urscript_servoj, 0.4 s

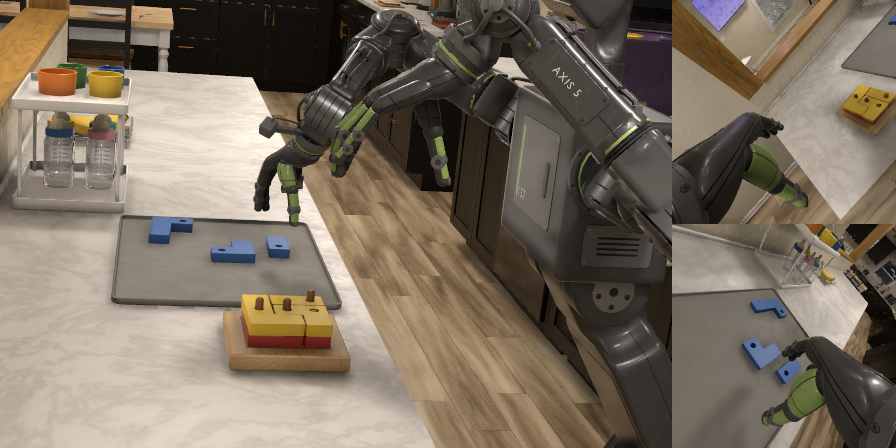R joints 119 48 -126 118 73 -92 131, 450 -294 1029, 0 2 -100, 43 -90 -1, 89, tips 15 -5 124, 23 98 126, 7 99 126, -10 41 66, -22 39 59. L joints 117 76 -73 107 100 -93 18, 403 347 1265, 0 -1 -100, -96 29 0, 96, tips 15 12 123, 21 -106 124, 4 -106 125, -13 -107 122, -28 -104 102. Torso joints 467. Base. Camera 687 1575 1555, -17 -95 -28, -98 15 9
servoj([2.0830, 0.8372, -2.2026, 2.0602, 1.2657, -1.6110, 2.2912]) # right
rq_move(18) # right
set_thumb([0.015, -0.005, 0.124]) # right
set_index([0.023, 0.098, 0.126]) # right
set_middle([0.007, 0.099, 0.126]) # right
set_ring([-0.010, 0.041, 0.066]) # right
set_little([-0.022, 0.039, 0.059]) # right
servoj([2.0496, 1.3343, -1.2820, 1.8746, 1.7371, -1.6247, 0.3141]) # left
rq_move(0) # left
set_thumb([0.015, 0.012, 0.123]) # left
set_index([0.021, -0.106, 0.124]) # left
set_middle([0.004, -0.106, 0.125]) # left
set_ring([-0.013, -0.107, 0.122]) # left
set_little([-0.028, -0.104, 0.102]) # left
set_torso([0.467])
set_base([0.000, 0.000, 0.0000])

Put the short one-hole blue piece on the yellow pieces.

servoj([2.0112, 0.9750, -2.2476, 1.9275, 1.2746, -1.6975, 2.4520]) # right
set_index([0.024, 0.099, 0.125]) # right
set_middle([0.007, 0.099, 0.125]) # right
set_little([-0.022, 0.039, 0.060]) # right
servoj([2.0488, 1.3335, -1.2827, 1.8731, 1.7362, -1.6241, 0.3134]) # left
set_base([0.000, 0.000, 0.0001])
